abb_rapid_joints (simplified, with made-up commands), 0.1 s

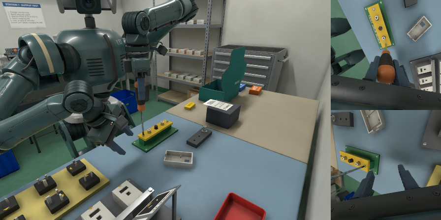R joints 40 50 -37 123 -95 88 36, 377 -141 82, 3 50 -87, 37 -81 -45, 56. L joints 124 7 -103 100 -57 78 143, 352 -43 206, -1 0 -100, 85 -52 -1, 29. Torso joints 344. Base. Camera 775 -405 413, -59 68 -43, 76 65 -1
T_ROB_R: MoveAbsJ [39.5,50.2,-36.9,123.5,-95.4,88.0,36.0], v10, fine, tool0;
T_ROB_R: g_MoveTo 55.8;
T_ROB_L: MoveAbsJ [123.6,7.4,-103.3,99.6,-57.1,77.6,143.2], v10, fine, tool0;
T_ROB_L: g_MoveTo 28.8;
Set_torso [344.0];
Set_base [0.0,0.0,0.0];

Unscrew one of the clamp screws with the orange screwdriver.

T_ROB_R: MoveAbsJ [39.6,50.1,-37.0,123.5,-95.4,88.1,36.1], v10, fine, tool0;
T_ROB_L: MoveAbsJ [124.7,7.4,-103.5,99.4,-56.2,77.5,147.7], v50, fine, tool0;
T_ROB_L: g_MoveTo 0.0;
Set_base [-0.2,-0.1,0.0];
